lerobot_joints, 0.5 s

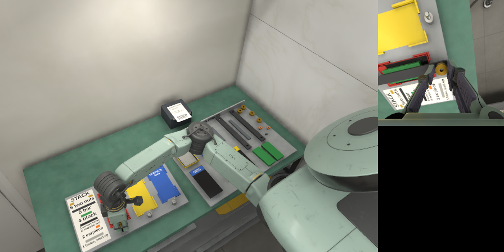R joints -6 94 -81 99 -85 98 -148, 516 427 67, 0 1 -100, -96 28 0, 28. Torso joints 588. Base. Camera 62 479 1021, 56 -39 -73, -53 -84 4
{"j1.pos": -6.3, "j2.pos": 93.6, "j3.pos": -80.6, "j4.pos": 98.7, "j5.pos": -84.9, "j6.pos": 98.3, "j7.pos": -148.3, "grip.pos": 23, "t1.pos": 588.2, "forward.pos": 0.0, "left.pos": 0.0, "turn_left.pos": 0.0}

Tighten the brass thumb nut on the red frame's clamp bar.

{"j1.pos": -6.2, "j2.pos": 93.8, "j3.pos": -80.5, "j4.pos": 98.9, "j5.pos": -84.8, "j6.pos": 98.3, "j7.pos": -132.8, "grip.pos": 20, "t1.pos": 586.5, "forward.pos": 0.0, "left.pos": -0.1, "turn_left.pos": 0.0}
